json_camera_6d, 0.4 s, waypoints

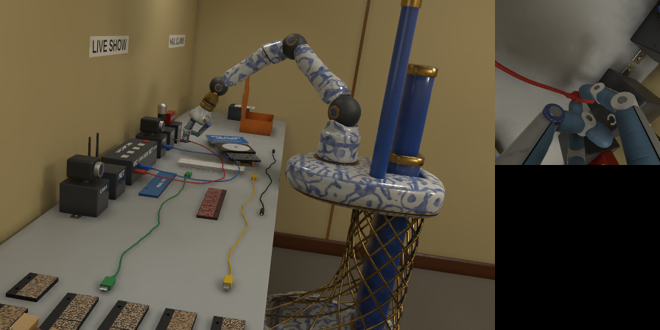R -241 -103 1970, -52 81 28, -85 -53 -5, 19, tips 0 28 102, 11 4 146, -12 4 146. Base. Camera 508, 12 -96 -27
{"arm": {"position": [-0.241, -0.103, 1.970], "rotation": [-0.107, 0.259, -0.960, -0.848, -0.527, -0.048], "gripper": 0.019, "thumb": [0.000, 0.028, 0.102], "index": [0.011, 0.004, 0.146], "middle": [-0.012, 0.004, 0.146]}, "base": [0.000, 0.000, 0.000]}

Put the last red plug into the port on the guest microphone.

{"arm": {"position": [-0.252, -0.104, 1.970], "rotation": [-0.106, 0.259, -0.960, -0.848, -0.528, -0.049], "gripper": 0.004, "thumb": [0.000, 0.028, 0.102], "index": [-0.003, 0.002, 0.139], "middle": [0.002, 0.002, 0.140]}, "base": [0.000, 0.000, 0.000]}
